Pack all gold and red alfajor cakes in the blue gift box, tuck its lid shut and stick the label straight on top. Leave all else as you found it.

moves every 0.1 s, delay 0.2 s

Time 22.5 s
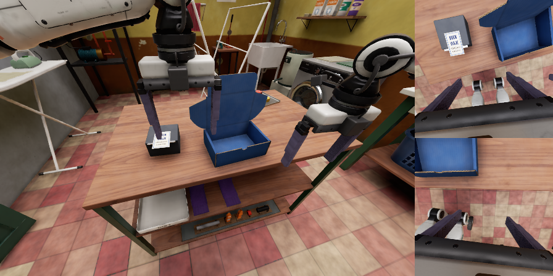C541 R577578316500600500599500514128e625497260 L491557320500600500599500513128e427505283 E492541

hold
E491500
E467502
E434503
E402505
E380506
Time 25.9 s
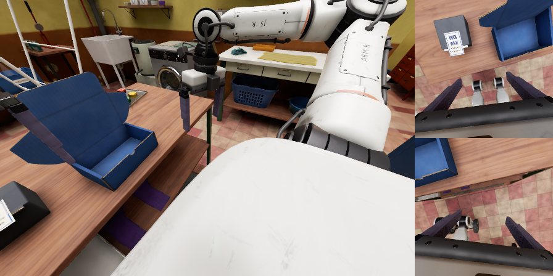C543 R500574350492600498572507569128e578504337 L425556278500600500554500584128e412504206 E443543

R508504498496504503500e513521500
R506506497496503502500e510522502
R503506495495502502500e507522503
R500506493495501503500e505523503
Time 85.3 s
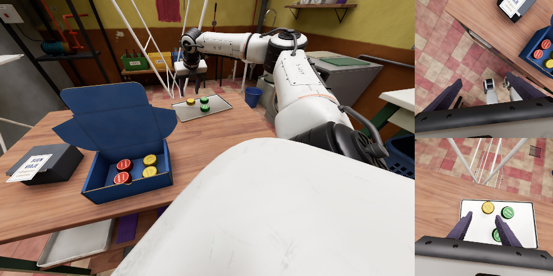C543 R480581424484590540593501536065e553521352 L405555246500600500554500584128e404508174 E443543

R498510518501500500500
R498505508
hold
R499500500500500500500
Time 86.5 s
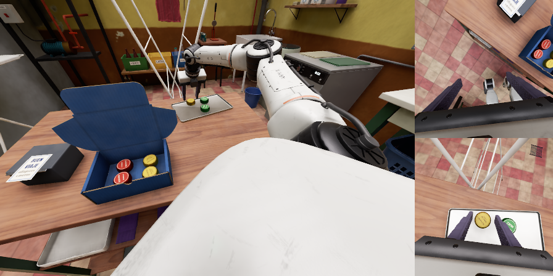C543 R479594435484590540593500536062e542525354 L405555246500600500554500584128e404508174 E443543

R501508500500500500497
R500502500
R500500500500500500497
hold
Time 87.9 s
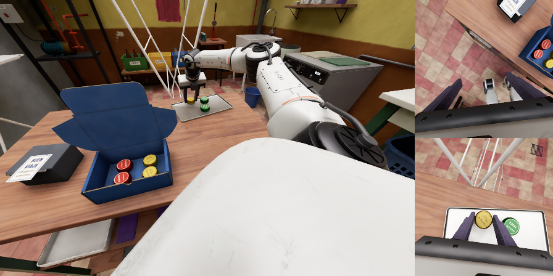C543 R479596435484590541593500536051e542526354 L405555246500600500554500584128e404508174 E443543

R502469460
R503471455
R503472454499499501500
R502472454
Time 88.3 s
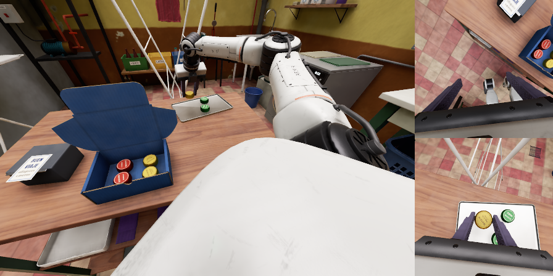C543 R480581423484590541593500536051e552522352 L405556246500600500554500584128e404508174 E443543

R503472453
R502472453
R502472453
R503473453499500500500
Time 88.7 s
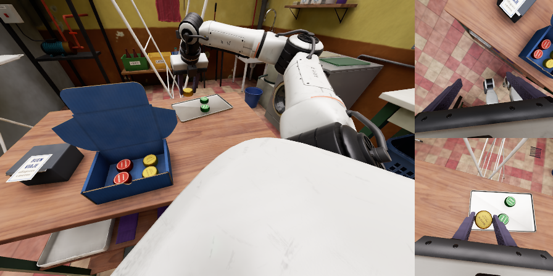C543 R481569402483590541593502536051e562522350 L405555246500600500554500584128e404508174 E443543

R503473453
R502473453499499500500e500487497
R500473452e498481496
R498476451499499500500
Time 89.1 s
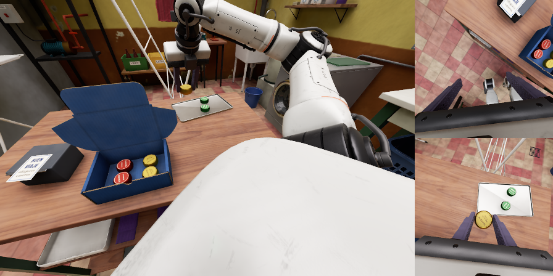C543 R482556381482589541593502536051e565520349 L405555246500600500554500584128e404508174 E443543

R496480449498498499500
R493485447498497499500
R490489446498496499500
R487492446497496499500e480472493
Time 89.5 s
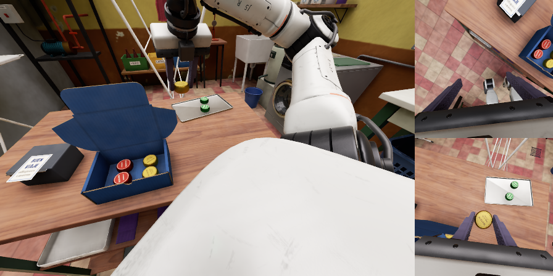C543 R482545360481589541592502538051e563512347 L405556246500600500554500584128e404508174 E443543

R484497447497496498500e476470491
R478505450498496498500e469472491
R470513456498496499500e463477491
R464523468e459483492
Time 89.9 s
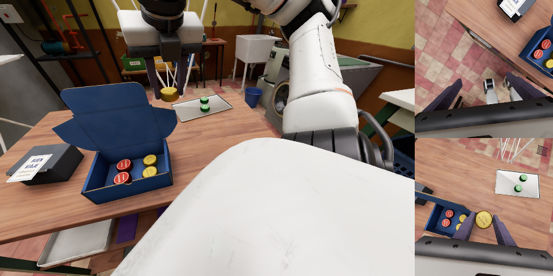C543 R477542337480590538590501543051e554501345 L405556246500600500554500584128e403508174 E443543

R461531479499500500500
R459535488
R458537492500501500500
R458538494
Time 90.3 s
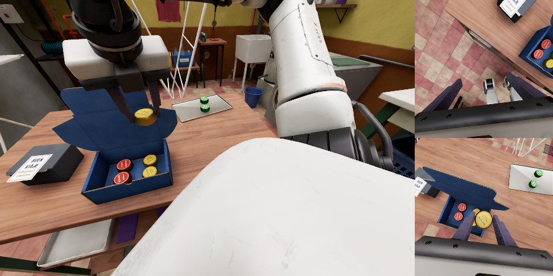C543 R462551322481591537589500545051e537493341 L405556247500600500554500584128e404508174 E443543

R459537494500501501500
R462534495500501501500
R466531495500501501500
R475523497500501501500
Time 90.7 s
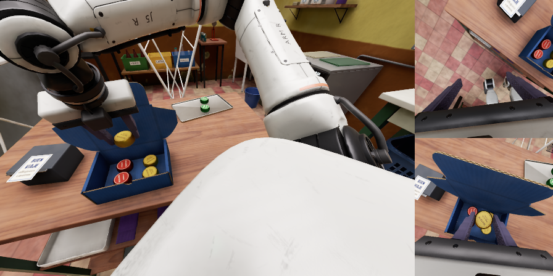C543 R445567320482590539590500544051e517495338 L405556246500600500554500584128e404508174 E443543

R485514498
R492507498
hold
hold
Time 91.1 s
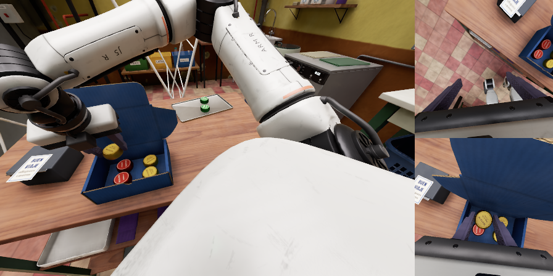C543 R434576318482590539591500542051e505499335 L405556246500600500554500584128e404508174 E443543

hold
hold
R500506502
R499512505
R498521508
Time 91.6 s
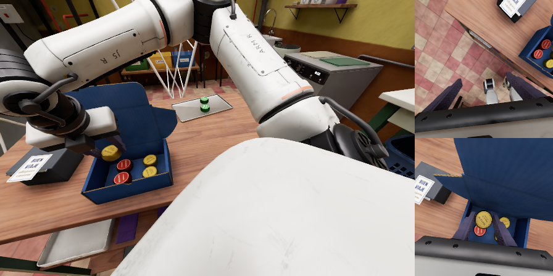C543 R433577318481590539591500542051e505499335 L405556246500600500554500584128e404508174 E443543

R497527509
R498527506
R499522503
R500515500
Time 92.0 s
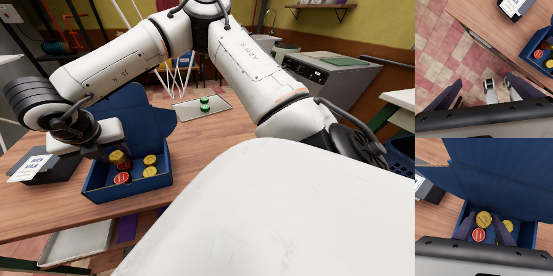C543 R432587321482590539591500542051e503504337 L405556246500600500554500584128e404508174 E443543

R500510499500500500515
R500505500
hold
R501501500
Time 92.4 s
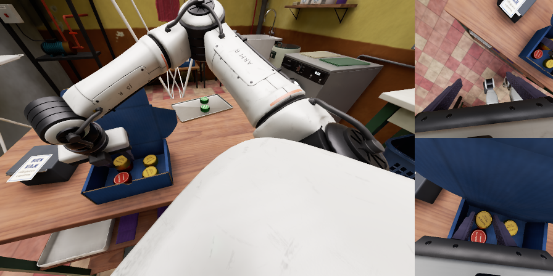C543 R432594322482590539591500542051e501508337 L405556246500600500554500584128e404508174 E443543

hold
R500500500
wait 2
R500494500
R500487500
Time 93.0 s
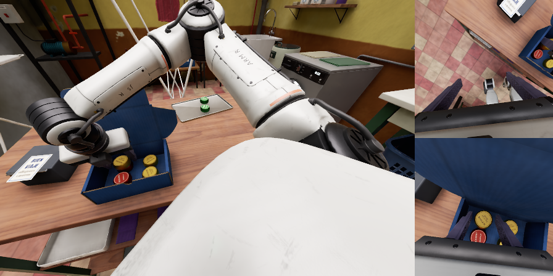C543 R432594322481590539591500542066e501508337 L405556246500600500554500584128e404508174 E443543

R501477497
R503470493
R510470488
R516474484
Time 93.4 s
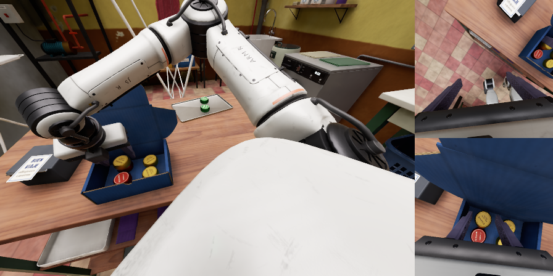C543 R432588321481590539591500542066e503505337 L405556246500600500554500584128e404508174 E443543

R515485486
R511495491e504492497
R506500496
R502500498
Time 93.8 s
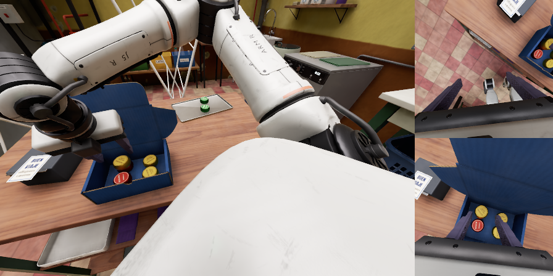C543 R438577315481590539591501542066e506500336 L405556247500600500554500584128e403508174 E443543

hold
R500500500
hold
R500497500e500497500 L500497500e500496500
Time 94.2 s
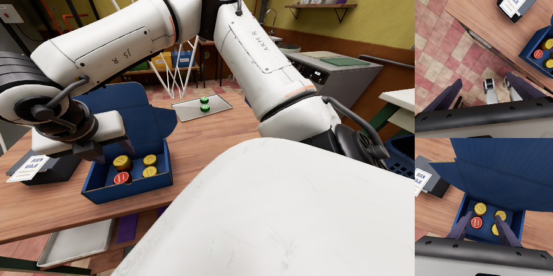C543 R439577314481590539591500542066e507498335 L405556246500600500554500584128e404508174 E443543

R500491500e500491500 L500491500e500490500
R500484500e500484500 L500484500e500483500
R500479500e500480500 L500479500e500479500
R500475500e501478500 L500475500e501478501
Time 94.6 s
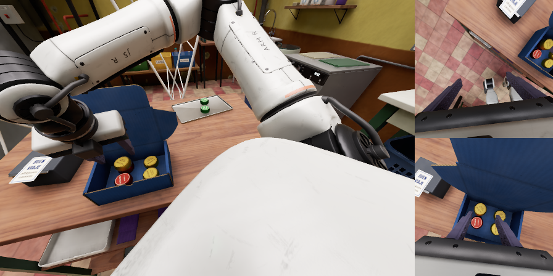C543 R439577314482590539591500542066e507499335 L405555246500600500554500584128e404509174 E443543

R500476500e501478499 L500476500e501479501
R500479501e500480500 L500479500e500480500
R500480500e499480500 L500480500e500480500
R500480500e499480500 L500481500e500480500
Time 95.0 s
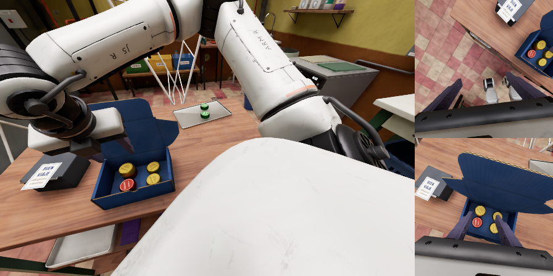C543 R439575314481590539591500542066e508499335 L405554246500600500554500584128e404509174 E443543

R500480500e500480500 L500481500e500480500
R500481500e500480500 L500481500e500480500
R500480500e500480500 L500479500e500480500
R500480500e500480500 L500480500e500480500
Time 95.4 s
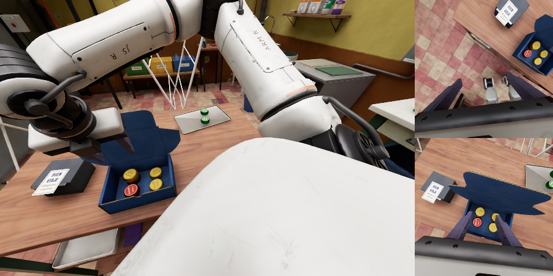C543 R439575314481590539591500542066e508499335 L405554246500600500554500584128e404509174 E443543

R500481500e499480500 L500481500e500480500
R500480500e499479500 L500480500e500480500
R500480500e499479500 L500480500e500480500
R500484500e499481500 L500484500e500481499
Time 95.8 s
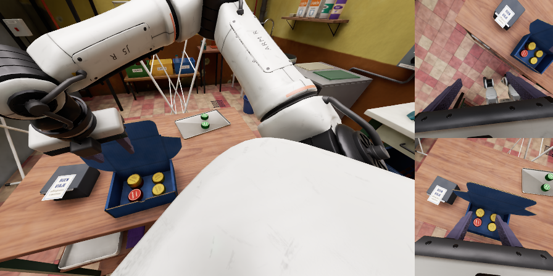C543 R439576314482590539591500542066e507499335 L405554246500600500554500584128e404509174 E443543

R500490500e498486500 L500490500e499486499
hold
L500499500
hold
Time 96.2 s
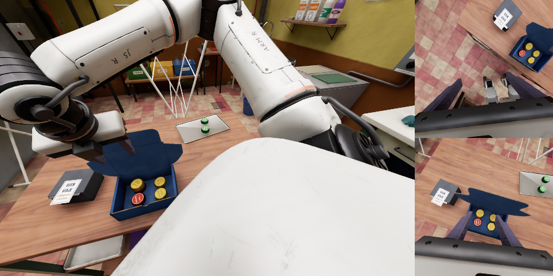C543 R439577314482590539591500542066e507499335 L405556247500600500554500584128e404509174 E443543

hold
hold
B500500501
B500500506
B500500515
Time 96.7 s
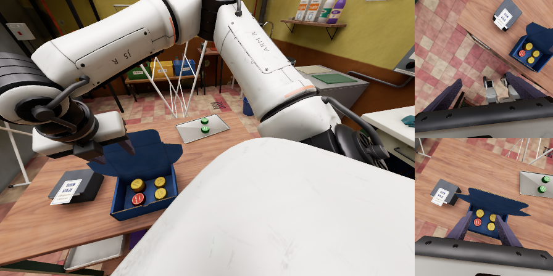C543 R439577314482590539591500542066e507498335 L405556246500600500554500584128e404508174 E443543

B500500525
L499500499 B500500535
B500500544
R499499499 L500500499 B500500553
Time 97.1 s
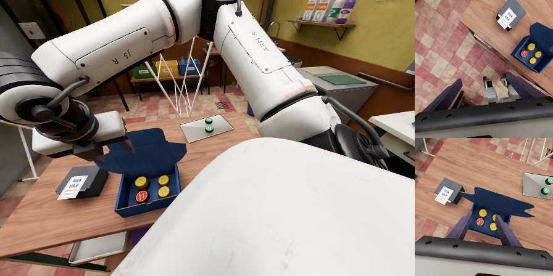C543 R439577314481590539591500542066e507498335 L405556246500600500554500584128e404508174 E443543

L500500499 B500500560
B500500566
B500500571
R500500500 B500500574
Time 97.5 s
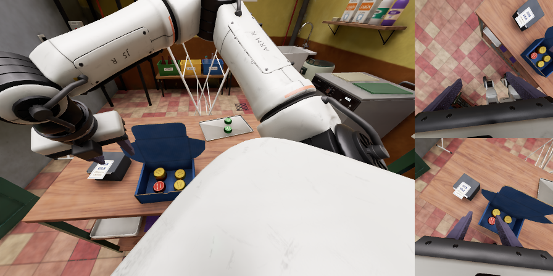C543 R439577314482590539591500542066e507498335 L405556246500600500554500584128e404508174 E443543

L500500499 B500500576
B500500577
B500500577
B500500575
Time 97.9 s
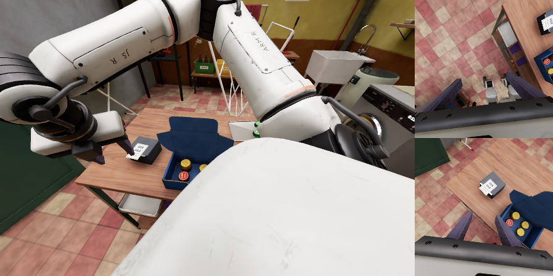C543 R439577314482590539591500542066e507498335 L405556246500600500554500584128e404508173 E443543

B500500571
B500500566
B500500561
B500500554
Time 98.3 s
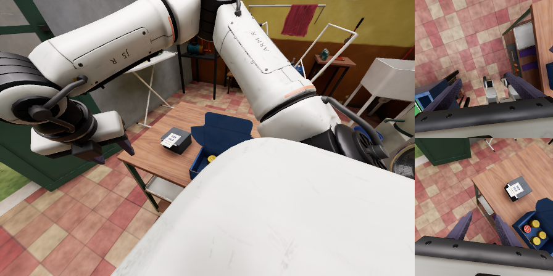C543 R439577314482590539591500542066e507498335 L405556246500600500554500584128e404508173 E443543

L500499501 B500500545
B500500536
R501500501 L501500501 B500500526
B500500516
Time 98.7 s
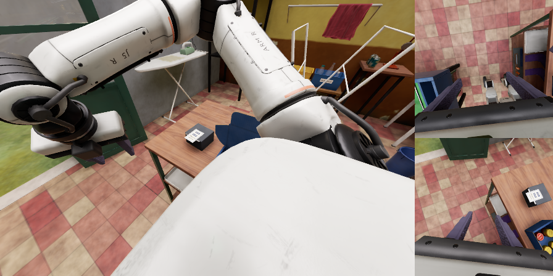C543 R439577314482590539591500542066e507498335 L405556246500600500554500584128e404508174 E443543

R501500501 L500500501
L500500501 B507500496
B518500487
B530499478
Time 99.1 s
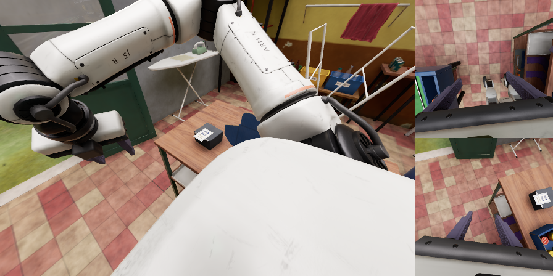C543 R439577314482590539591500542066e507498336 L405556246500600500554500584128e404508174 E443543

B541499470
L499501502 B550499463
R500501501 L500500502 B557498458
B561497455
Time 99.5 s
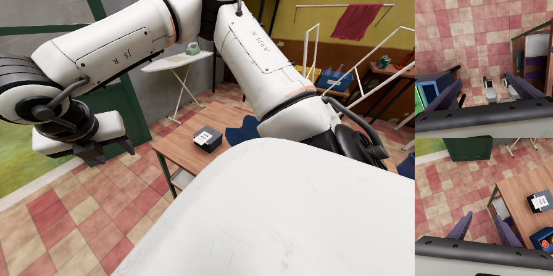C543 R439577314481590539591500542066e507498336 L405556246500600500554500584128e403508174 E443543

B562497454
B560497455
B556498458
B550498463
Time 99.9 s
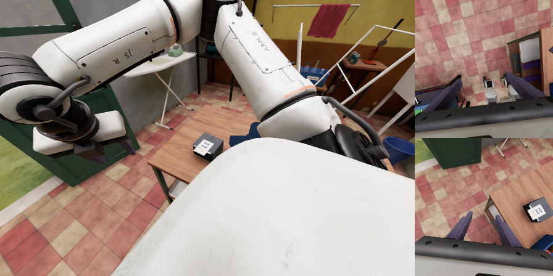C543 R439577314481590539591500542066e507498336 L405556247500600500554500584128e404508174 E443543

B541499469
B531499477
B519500485
L501499498 B507500493
